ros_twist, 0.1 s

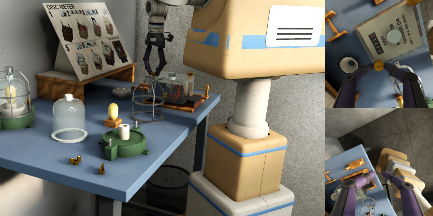R 303 -177 230, 0 0 -100, -96 -27 0, 15, tips 0 -16 146, 0 15 147. L 405 135 126, 0 0 -100, -96 -29 0, 20, tips 0 19 146, 0 -18 147. Base. Camera -777 726 413, 84 -45 -31, -46 -89 5

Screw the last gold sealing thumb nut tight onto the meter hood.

right_twist: {linear: {x: 0.000, y: 0.000, z: 0.000}, angular: {x: 0.00, y: 0.00, z: 0.00}}
right_gripper: {position: 0.015}
right_thumb: {thumb_x: 0.000, thumb_y: 0.000, thumb_z: 0.000}
right_index: {index_x: 0.000, index_y: 0.000, index_z: 0.000}
left_twist: {linear: {x: 0.000, y: 0.000, z: 0.000}, angular: {x: 0.00, y: 0.00, z: 0.13}}
left_gripper: {position: 0.024}
left_thumb: {thumb_x: 0.000, thumb_y: 0.018, thumb_z: 0.000}
left_index: {index_x: 0.000, index_y: -0.026, index_z: 0.001}
cmd_vel: {linear: {x: 0.000, y: 0.000}, angular: {z: 0.00}}
